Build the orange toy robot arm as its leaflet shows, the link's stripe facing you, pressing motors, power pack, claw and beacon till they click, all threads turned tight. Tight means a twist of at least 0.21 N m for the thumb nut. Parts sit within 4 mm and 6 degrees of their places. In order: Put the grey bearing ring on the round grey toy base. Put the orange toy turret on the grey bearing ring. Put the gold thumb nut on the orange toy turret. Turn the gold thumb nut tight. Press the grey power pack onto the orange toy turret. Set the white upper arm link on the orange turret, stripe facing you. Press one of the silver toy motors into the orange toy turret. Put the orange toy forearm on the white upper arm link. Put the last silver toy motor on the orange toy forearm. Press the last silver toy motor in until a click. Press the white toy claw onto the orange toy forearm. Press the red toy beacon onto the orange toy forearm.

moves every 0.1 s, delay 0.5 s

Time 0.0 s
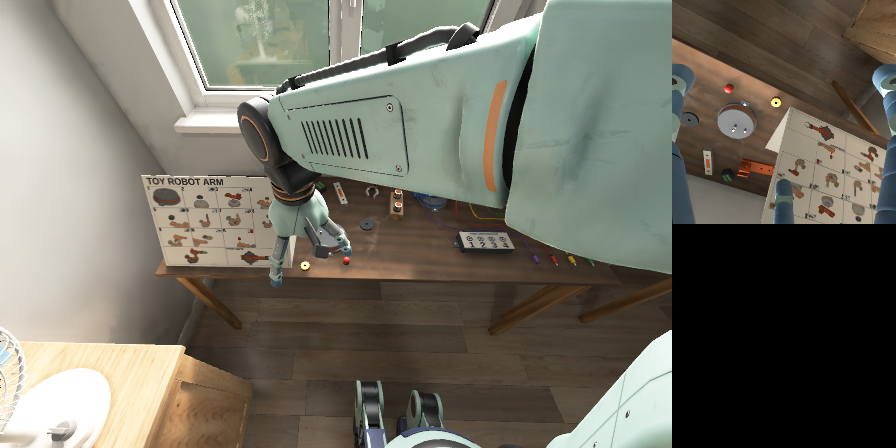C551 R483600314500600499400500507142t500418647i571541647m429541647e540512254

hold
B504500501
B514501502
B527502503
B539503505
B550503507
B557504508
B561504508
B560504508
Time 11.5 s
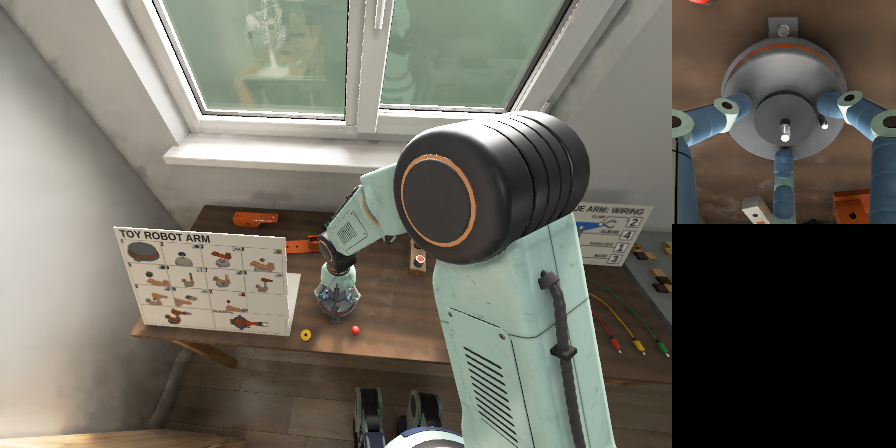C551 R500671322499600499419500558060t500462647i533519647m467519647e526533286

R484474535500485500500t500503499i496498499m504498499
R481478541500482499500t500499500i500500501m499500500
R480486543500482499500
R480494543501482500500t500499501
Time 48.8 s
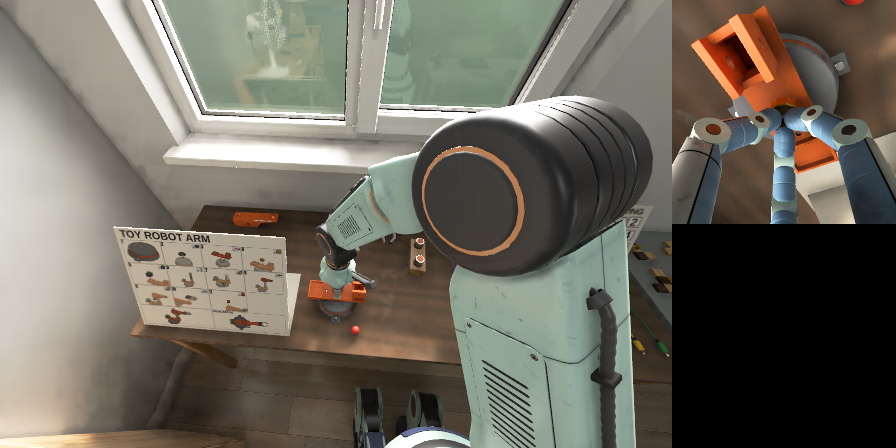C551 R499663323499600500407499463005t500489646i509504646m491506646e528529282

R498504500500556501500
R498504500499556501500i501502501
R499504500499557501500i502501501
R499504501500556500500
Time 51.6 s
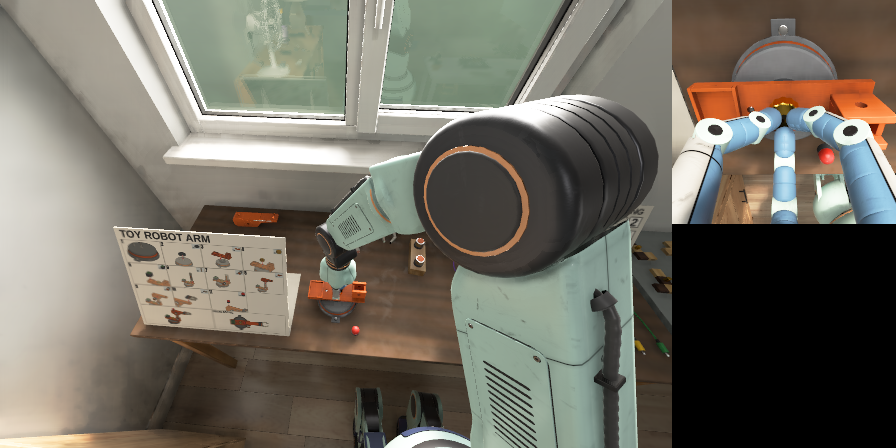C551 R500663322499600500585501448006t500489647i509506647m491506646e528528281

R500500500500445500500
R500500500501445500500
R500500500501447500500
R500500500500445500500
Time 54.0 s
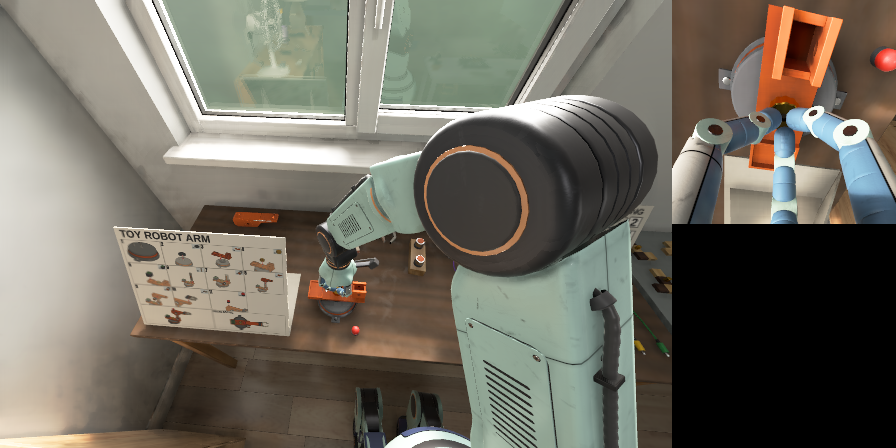C551 R500663322499600499470499405006t500489647i509506647m491506646e528529281

R500504499499544500500
R500504499499554500500
R500504500499555500500
R500504499499556500500
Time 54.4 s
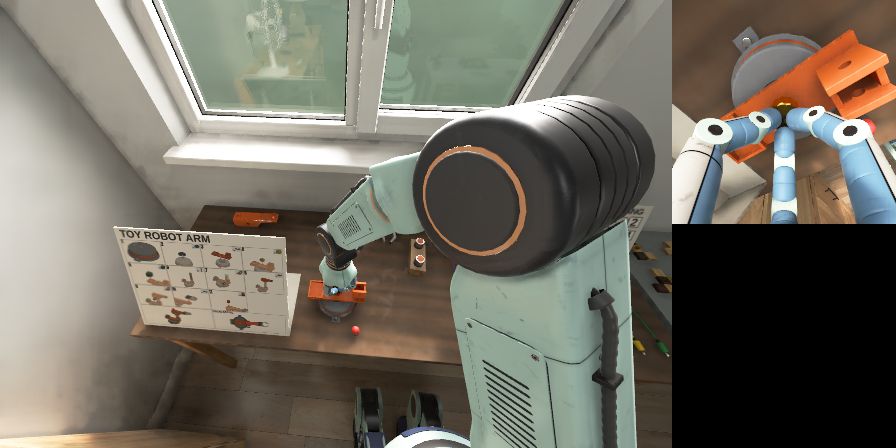C551 R499663322499600500536500407006t500489647i509506646m491506646e528529282

R500504499499556500500
R500504499499556501500t500499500
R500504499499556501500i500501501
R500504499499556500500
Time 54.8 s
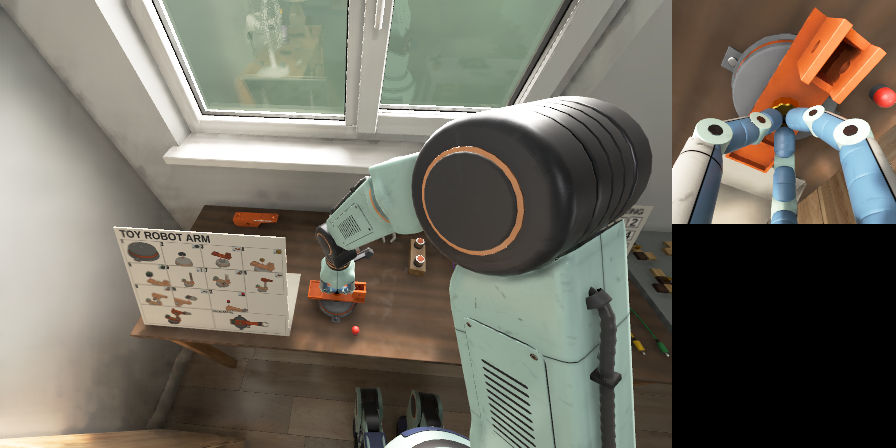C551 R499663322499600500495500400005t500489646i510505646m491506646e528529282

R499504499499556500500
R499504499499555501500
R500504499499555501500t500500501i500502501
R499504499499556501500i500503501
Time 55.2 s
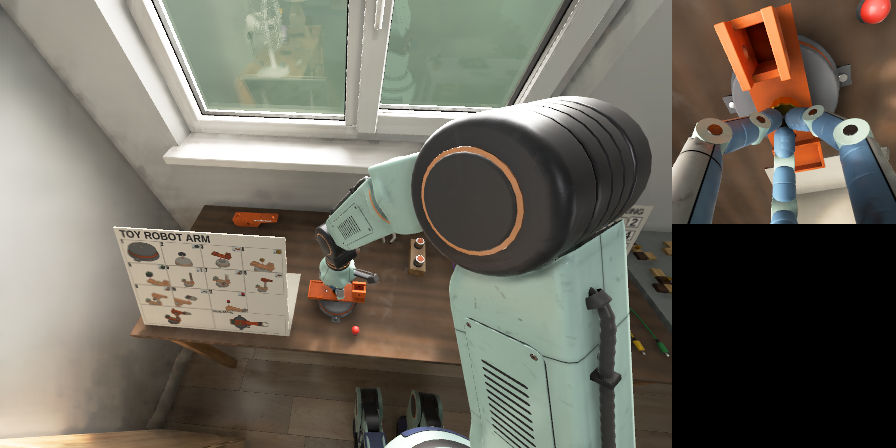C551 R499663323499600500417499444006t500489646i510505646m491506646e528529282

R499504500499556501500
R499504500499555500500i501502501
R499504500499555500500i501502501
R499504500500555501500
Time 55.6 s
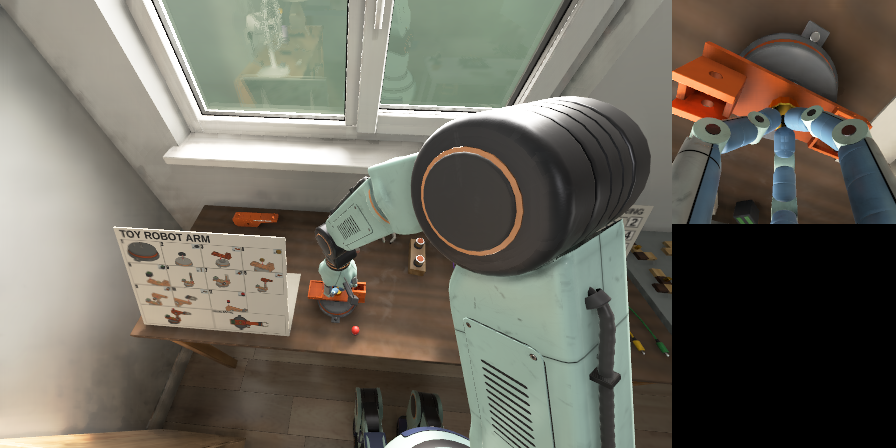C551 R499663322499600500403499523006t500488646i509504646m491506646e528529282

R499504500500556501500i502502501
R499504500500556500500
R499504501499556500500
R499503501499556501500
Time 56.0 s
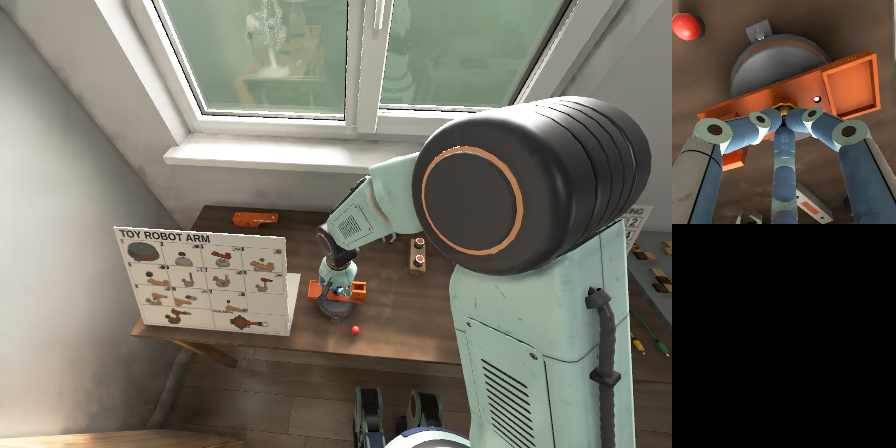C551 R500663322499600500452500588005t500489647i509505647m491506646e528529282

R500503501500557500500i503501501
R500503500500556500500
R500503500500555500500t500498501
R500503501499556500500
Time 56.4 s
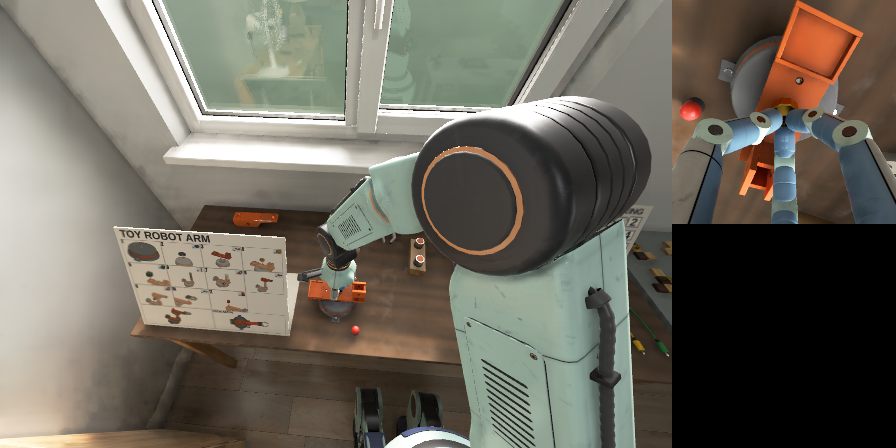C551 R499663322499600500532500595005t500490646i509506646m491506646e528529282

R500503500499556500500m499499501
R500503500499555500500
R500503500499552500500t500497501m498499501
R500501500500533500500i502502502
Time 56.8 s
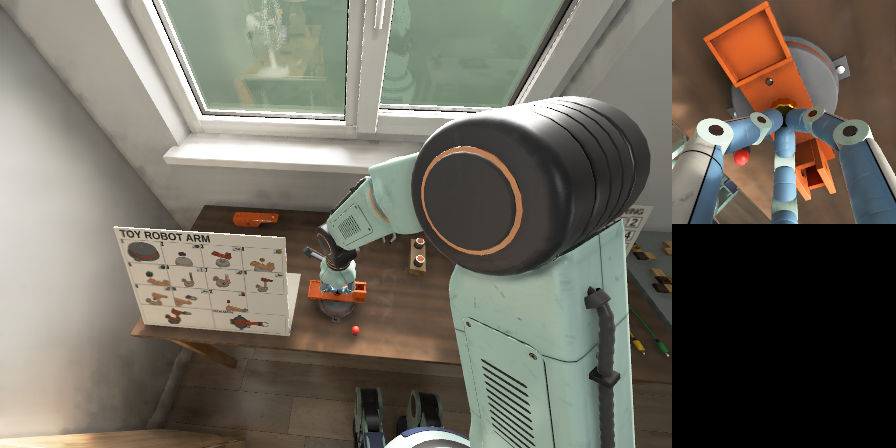C551 R499663322499600500591501541005t500490646i509506646m491506646e528529282

R500499500
R500498500
Rt500501500m500501500
R500500500i499500500
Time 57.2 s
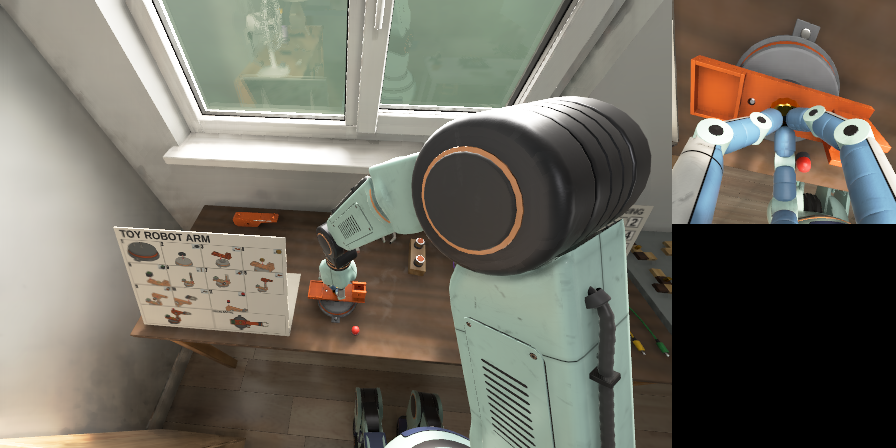C551 R499663322499600500592501460005t500490646i510505646m492506646e528529282

Ri498499499
R500500500500497500500
R500500500500479500500i499499499
R500500500500460500500
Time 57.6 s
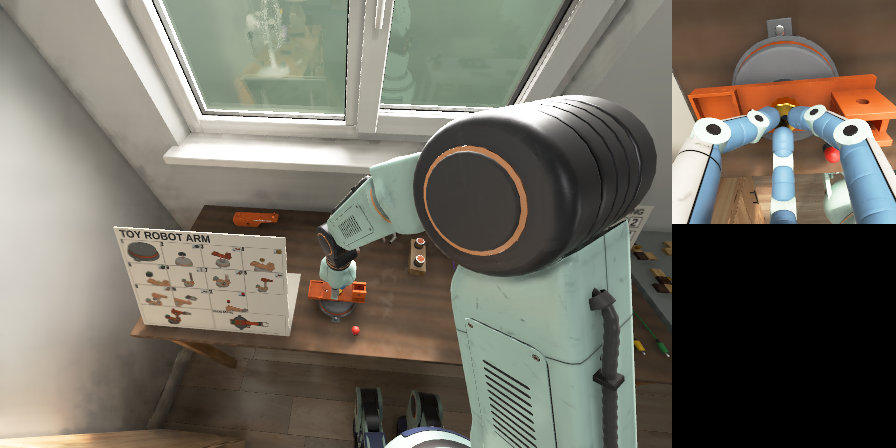C551 R499663322499600500577501436009t500487647i511507648m490505647e529529281

R500500500501452499500
R500500500501451500500
R500500500500450500500
R500500500500449500500
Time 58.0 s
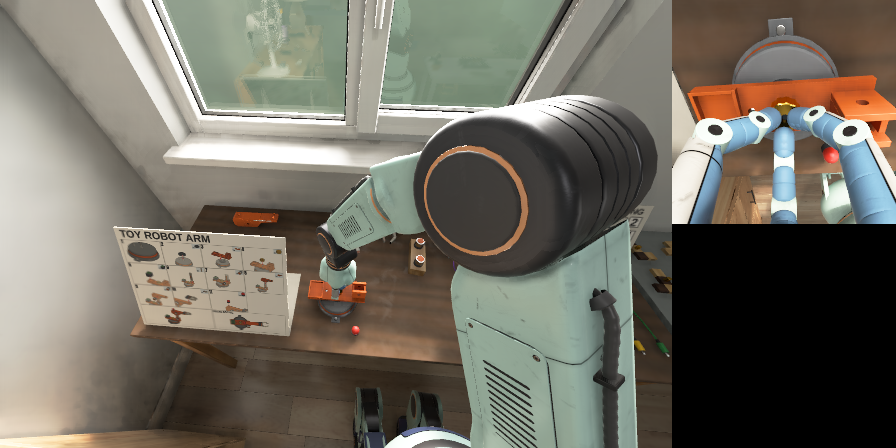C551 R499663322499600500580501440007t500488647i510506647m490506647e528529281

R500500500501450500500
R500500500501449500500
R500500500500450500500
R500500500500450500500
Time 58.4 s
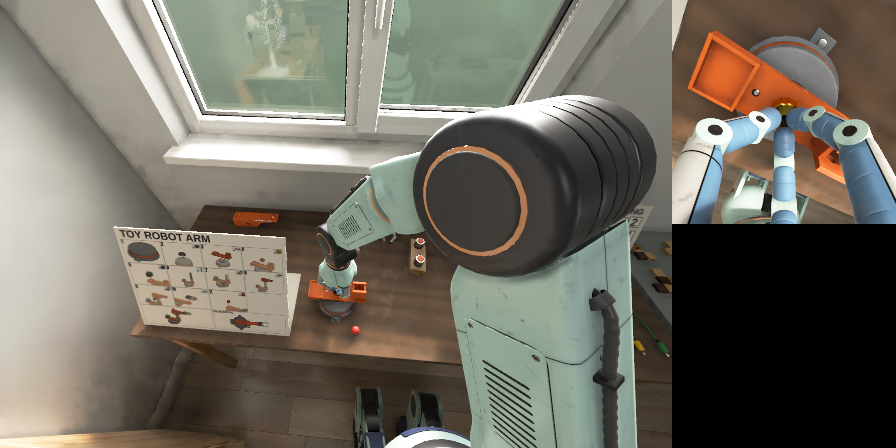C551 R499663322499600500600501509007t500488647i510506647m490506647e528529281

R500500500501450500500
R500500500501450500500
R500500500500450500500
R500500500500449500500
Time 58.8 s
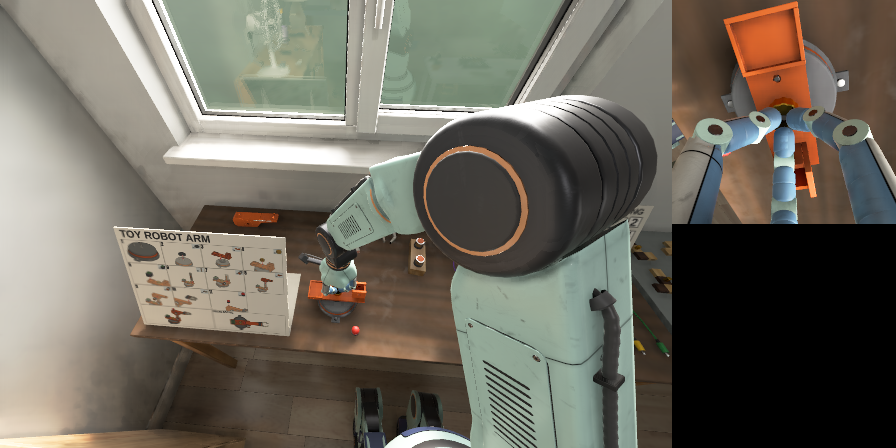C551 R499663322499600500573501569007t500488647i510506647m490506647e528529281

R500500500501450500500
R500500500501450500500
R500500500501450499500
R500500500501450499500
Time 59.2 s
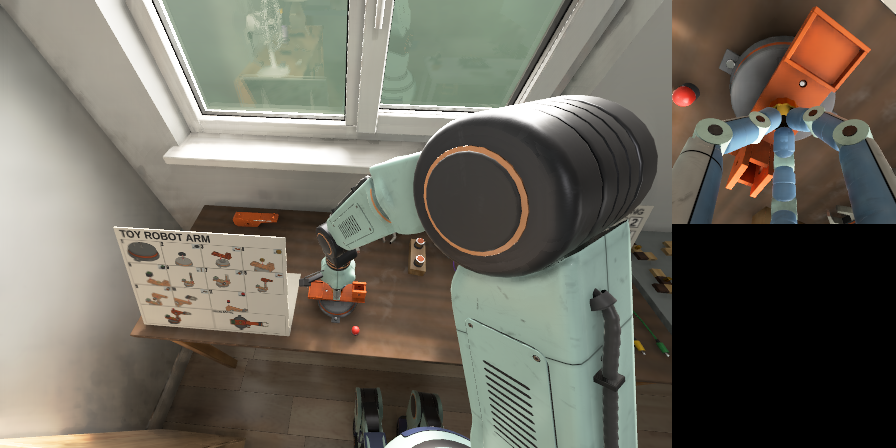C551 R499663322499600500496500600007t500488647i510506647m490506647e528529281

R500500500500450500500
R500500500500450500500
R500500500501449500500
R500501500501453500500
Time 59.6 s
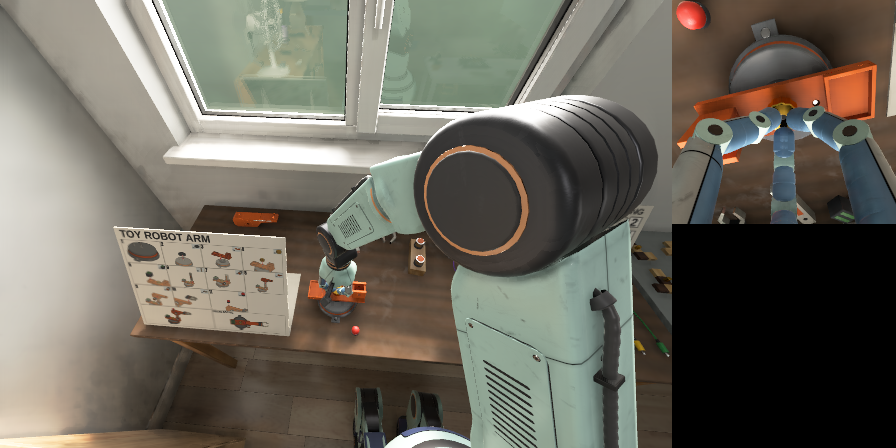C551 R499663322499600500427499569007t500488647i510506647m490506647e528529281

R501503500500471499500
R501505500500494499500
R500505500500520499500
R500505500500540500500
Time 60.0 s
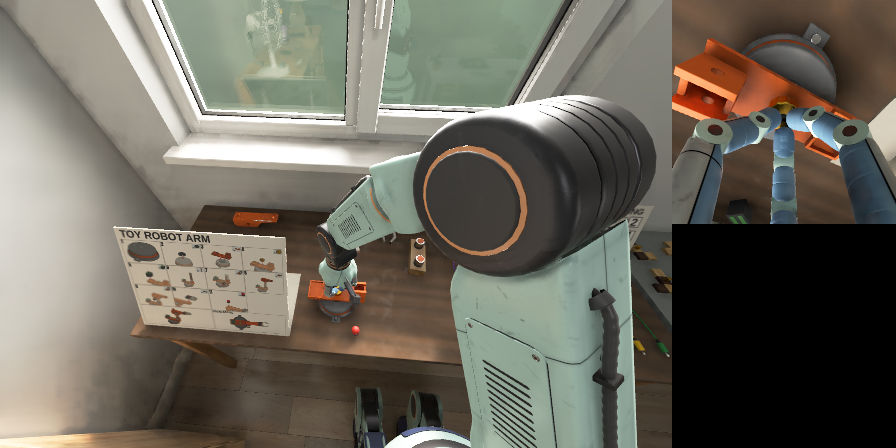C551 R499663322499600500400499499007t500488647i510506647m490506647e528529281

R500505500500549500500
R500505500500551500500m500499500
R500505500499551500500t500499500
R500505500500552501500
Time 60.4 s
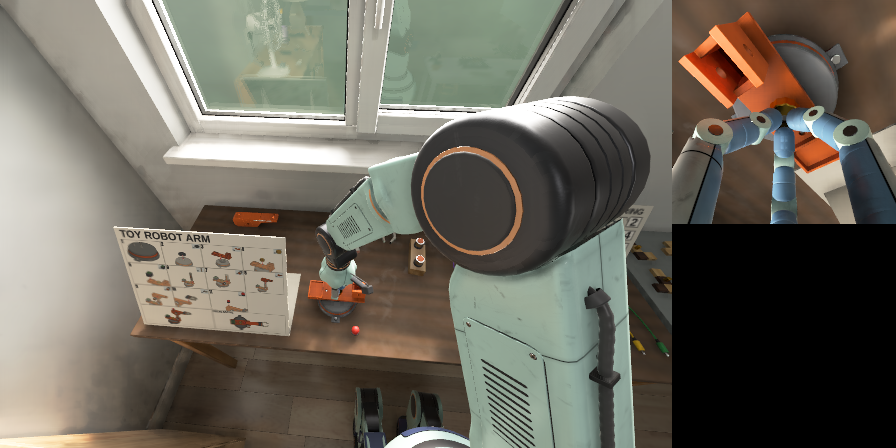C551 R500663322500600500404500471006t500489647i510506647m490506647e528529282

R500504500500552501500
R500504499500551500500i499501500m499499500
R500504499500553500500
R500504500500551500500
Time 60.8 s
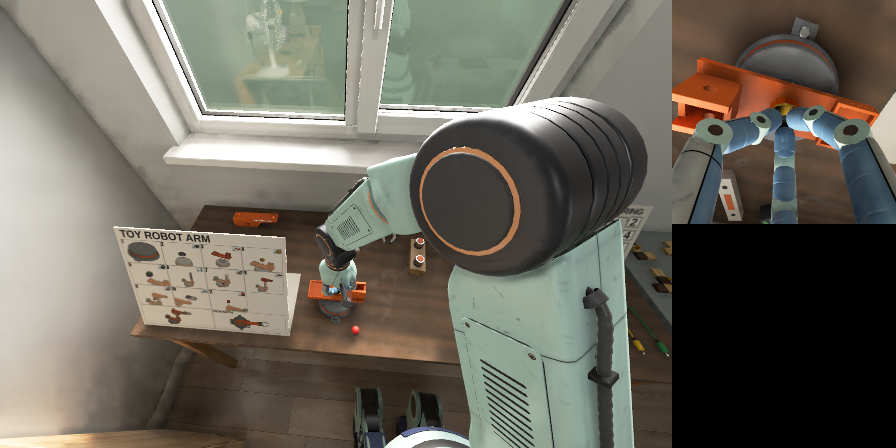C551 R500663322500600500408500540006t500489647i510505647m491506647e528529282

R500504500499552501500
R500504500500552501500
R500504500500551500500t500500501
R500504500500552500500m499500501
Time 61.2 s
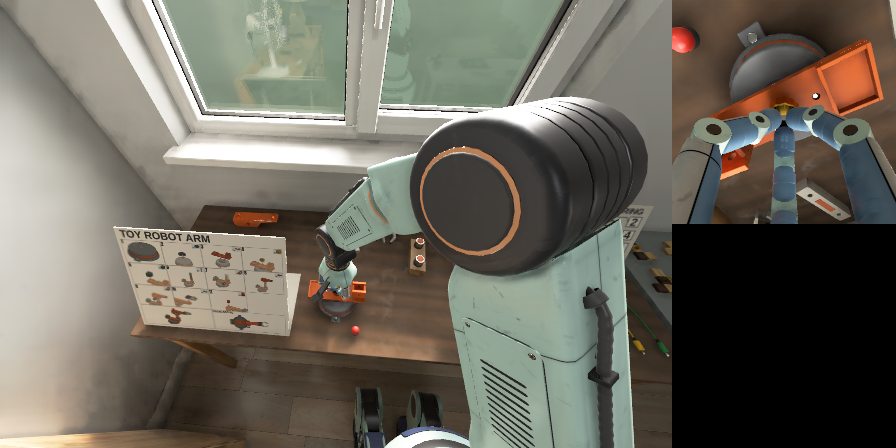C551 R500664322500600500462500593006t500489646i510505646m491506646e528529282

R500504500500551500500
R500504500500552500500i499501501
R500504501500552500500i500500501
R500504501500552500500
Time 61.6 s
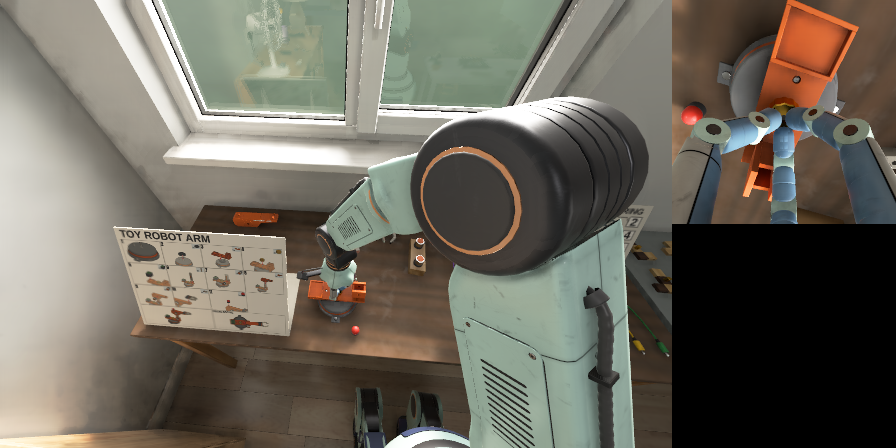C551 R500664322500600500537500593006t500489646i510505646m491505646e528529282

R500504500500553500500i501500500
R500504500500552500500
R500504500500551500500i501501500
R501504500500548500500i501501500
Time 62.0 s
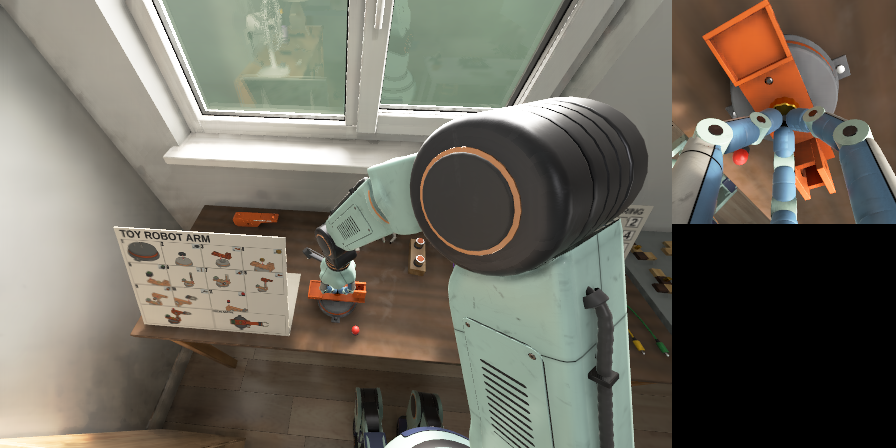C551 R500664322500600500591500542005t500489647i509506647m491505646e528529282

R501501500500530500500t500498501m498500501
R500499500
R500499500500503500500
Rt500499500
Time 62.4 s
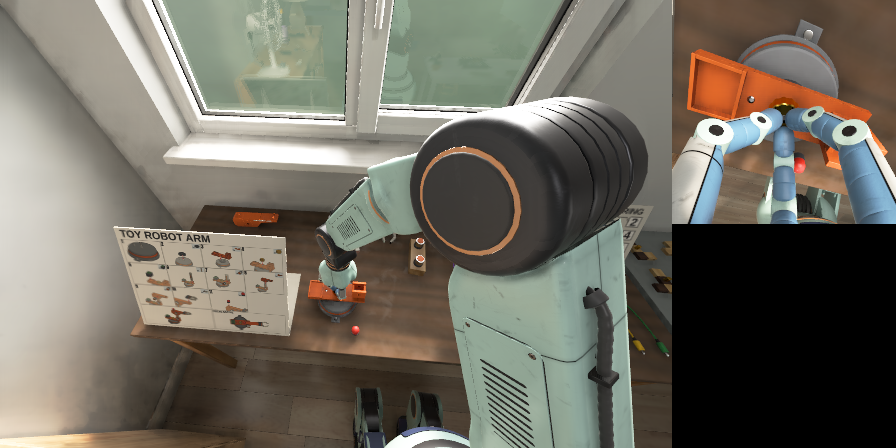C551 R500664322500600500597500476005t500490647i509505646m491505646e528529282

Rt500500499m501500499
Rt500501499
R500500500500497500500t500495499i505502500m496503499
R500500500500481500500t500490500i509505500m491506500
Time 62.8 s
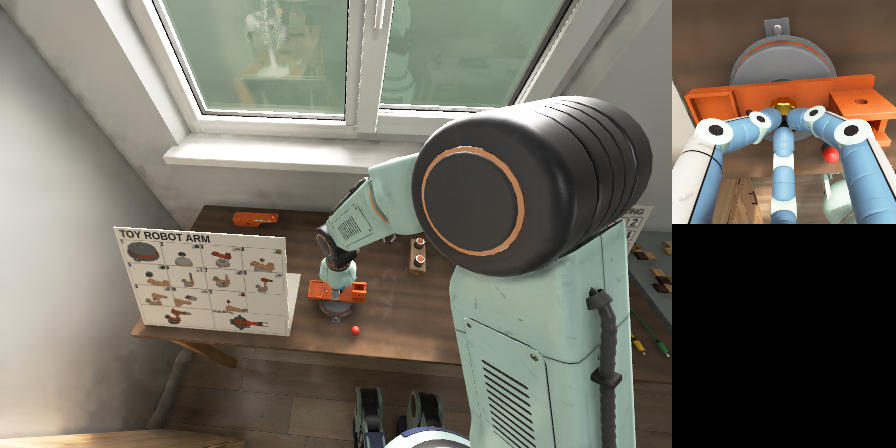C551 R500663322500600500576500435007t500488647i510506646m490505647e528529281

R500500500500464499500
R500500500500456499500
R500500500500455500500t500498500
R500500500500454500500
R500500500500458500500t500494500i505503500m495503500
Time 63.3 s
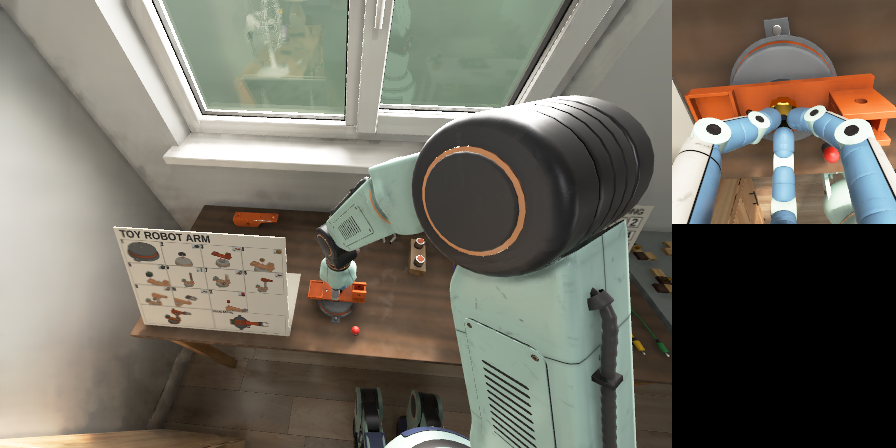C551 R500663322500600500577500436008t500487646i511506646m490506646e528529281

R500500500500474500500t500493500i506503500m494503500
R500500501500491500500i505503500
hold
R500501500
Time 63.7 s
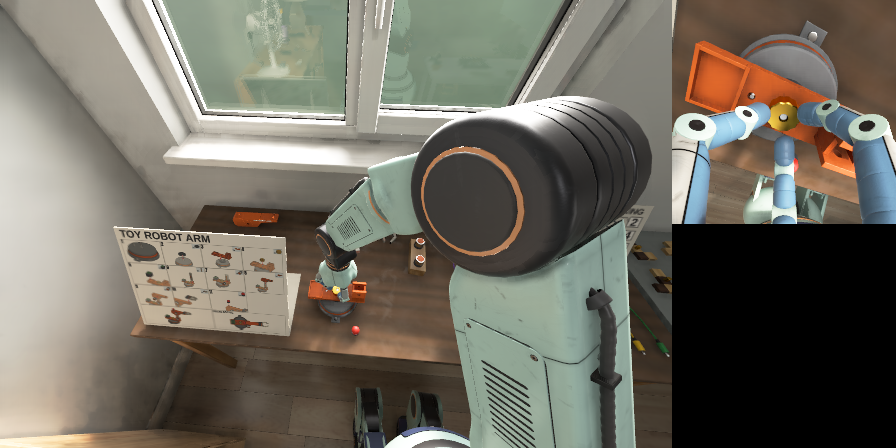C551 R500663322500600500600500493027t500479647i519511646m482511646e528529281

R500503500
R500506500
R500507500
R500507500
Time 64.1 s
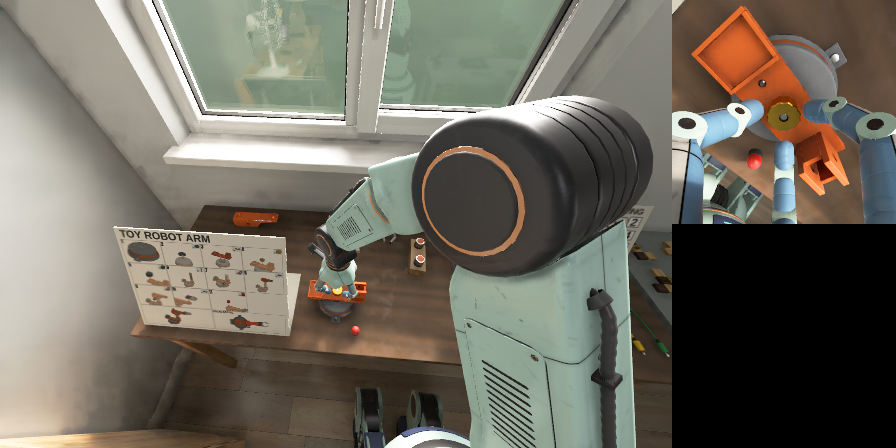C551 R500663322500600500595500533039t500472647i524513646m477513646e528529281

R500505500
hold
hold
hold
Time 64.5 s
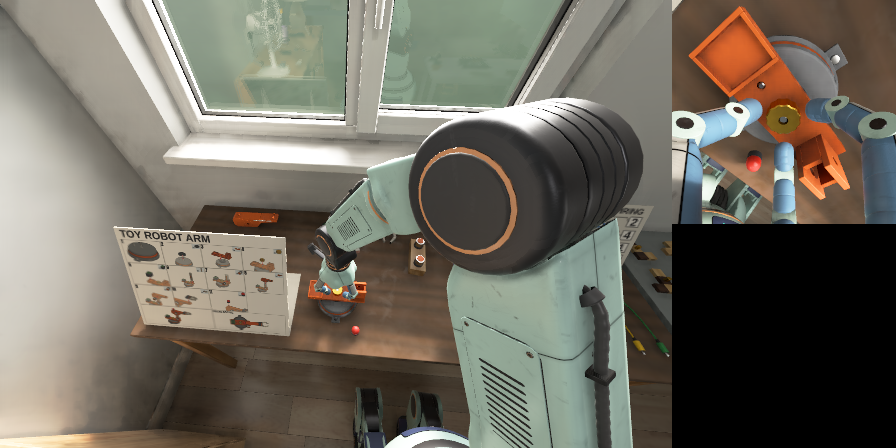C551 R500665322500600500595500532041t500471647i525514647m476514647e528530282

Rt500512500i490494500m510494500
hold
Rt500512500i489494500m511494500
Rt500504498i495497497m505497497
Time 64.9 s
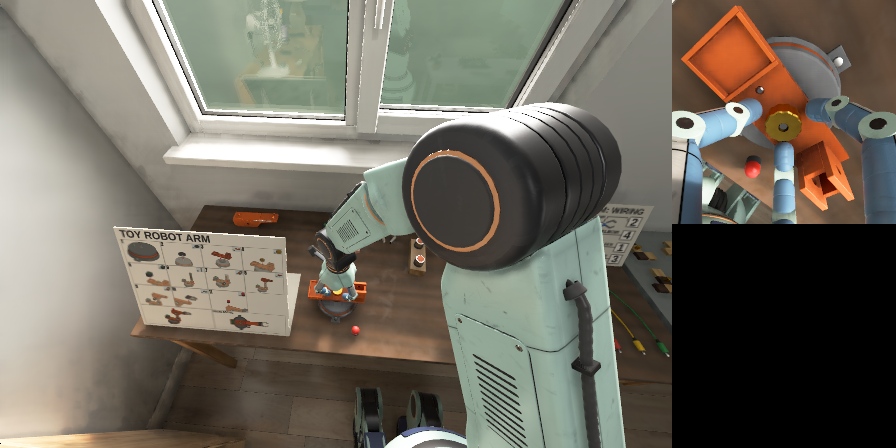C551 R500667322500600500595500532041t500471647i525514647m476514647e527531283

Rt500513492i484491489m517490489
Rt500523486i473484480m528483479
Rt500527483i469482475m532481474
Rt500521488i475485483m526485482
R500498500500510500500t500518490i479487486m522487485
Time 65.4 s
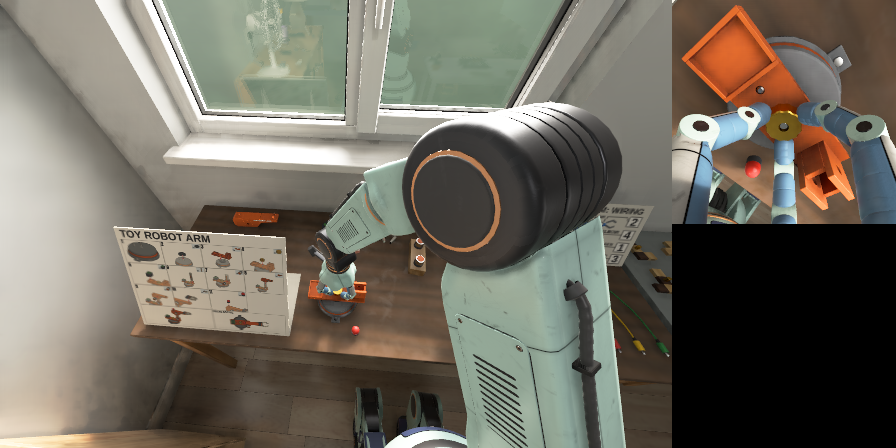C551 R500667322500600500595500532025t500479647i518510647m482510648e527531283

R500498501500527500500t500518491
R500499501500538500500m522486486
R500498501500540500500t500520489i476487484m523485484
R500498501500536500500t500522487i473486481m526483481
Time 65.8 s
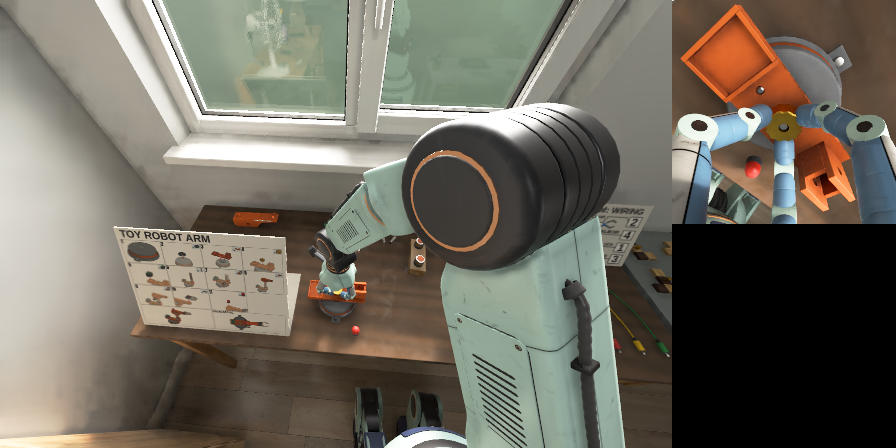C551 R500667322500600500595500532022t500481646i516510646m484510646e527531283

R500499501500531500500t500525485i470484478m528481478
R500498501500523500500t500526485i468484477m529480477
R501498501500511500500
hold
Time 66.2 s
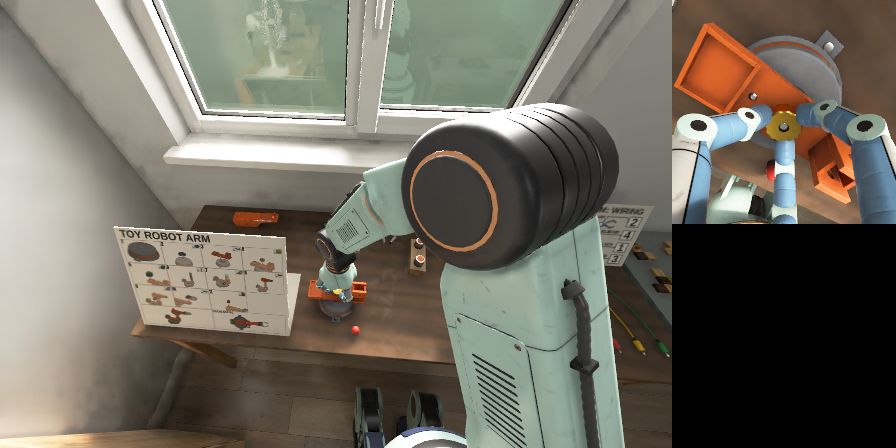C551 R500667322500600500600500499022t500481646i517509646m484510646e527531284

hold
R501498501500494500500
R501498501500489500500t500520490i474488484m522484485
R501498501500492500500t500507497i491495496m508495496
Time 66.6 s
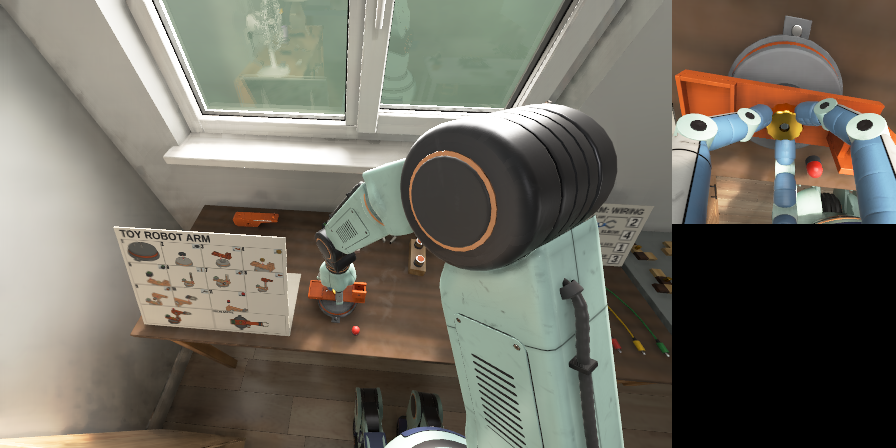C551 R500667322500600499590500457022t500481646i518508646m485510645e527531284

Rt500499500i501499500m500502500
Rt500497500i503500500m499503500
R500499501t500496500i505502500m497503500
Rt500493500i507504500m494504500
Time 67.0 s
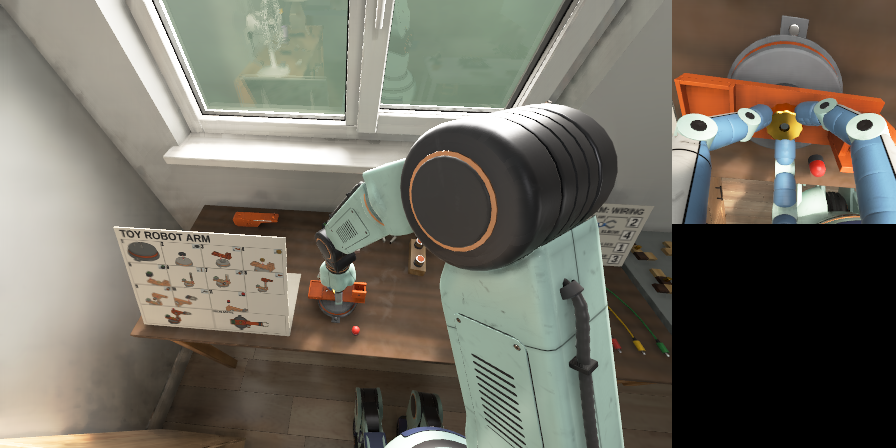C551 R500667322500600499590500456022t500481646i518508646m485509645e527531284

Ri505504500m493504499
Rt500497500m496502500
R500500500500497500500
R500500500500480500500i500501501
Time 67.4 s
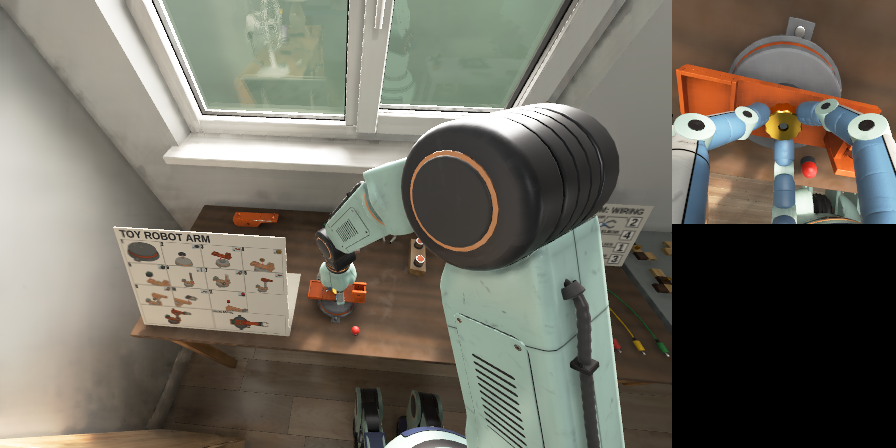C551 R500667322500600499593500462027t500478646i519509646m482511646e527531284

R500500500500462500500
R500500500500455500500m500499500
R500500500500457500500
R500500500500472500500
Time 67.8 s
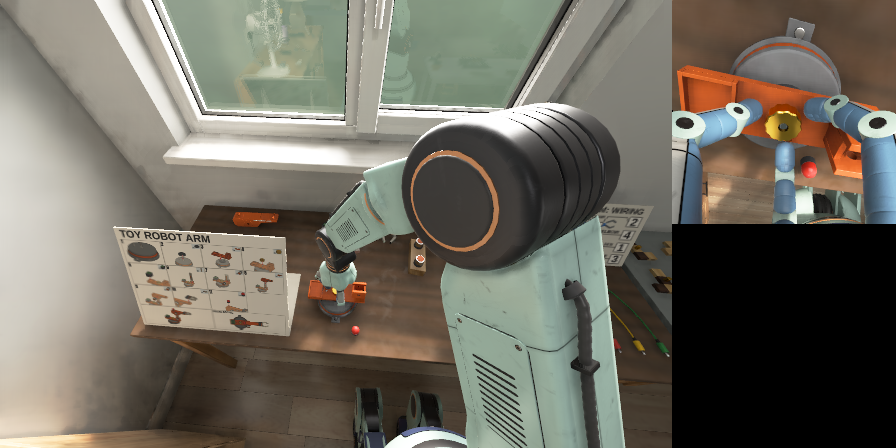C551 R500667322500600499593500462040t500472646i525513646m476515646e527531283

hold
hold
Rt500505500i494497499m504497500
Rt500511500i489494499m510494500
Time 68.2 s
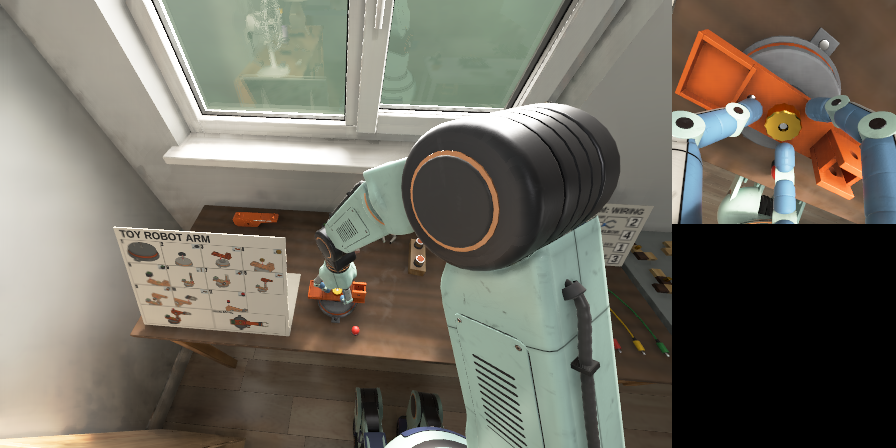C551 R500667322500600499600500508041t500472646i525514647m475515646e527531283

Rt500511500i489494499
Rt500510500i491495500m510495500
Rt500506496i492496495m508496495
Rt500516490i479488486m521488486
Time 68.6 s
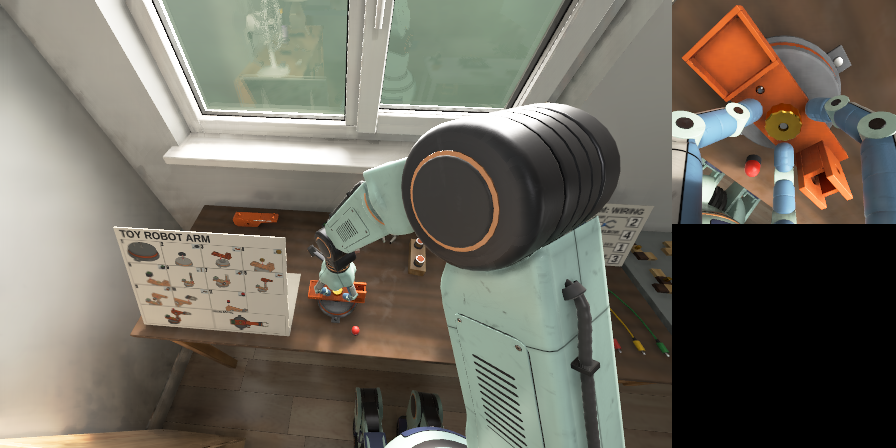C551 R500667322500600500595500533041t500472646i525514647m475514646e527531283

Rt500526483i469482474m531482475
hold
R500499500500503500500m530484477
R500499500500518500500
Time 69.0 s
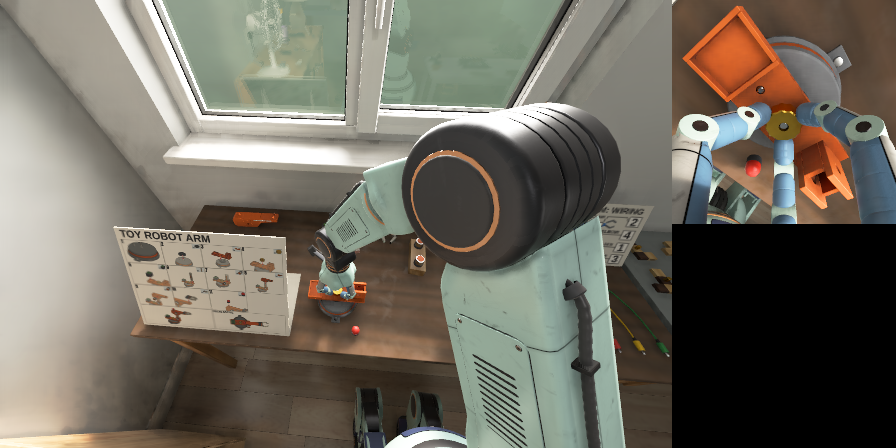C551 R500666322500600500595500532025t500480648i517510648m482510648e527531283

R500499500500534500500
R500499501501540500500t500524486i468484476m527482479
R501499501500540500500
R501498500500535500500t500521488i469492481m522478481
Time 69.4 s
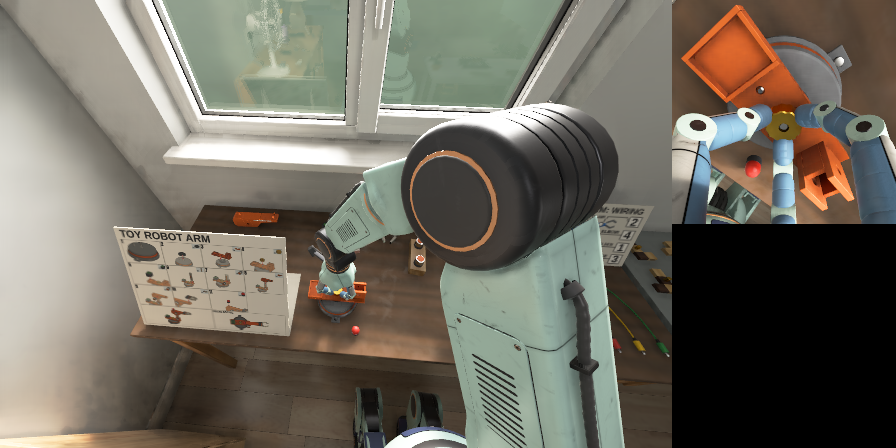C551 R500667322500600499595500532022t500481645i516509646m483509645e527531284

R501498500500528500500t500517491i473498486m515477486
R501498500500516500500t500520489i469499483m516473483
Rt500522487i466498480m518471480
Rt500524486i464498478m519469478
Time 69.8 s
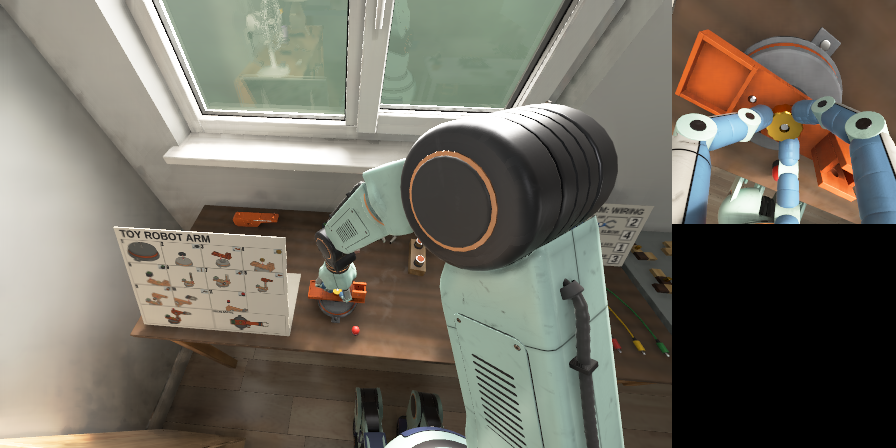C551 R500667322500600500600500492021t500482645i518504645m487514645e527531284

Ri464499479m519468478
R501498499500499500500t501524486i464500479m519467477
R500498499500489500500t501524486i464501479m519467477
R500498499500481500500t501518490i471498484m517474483
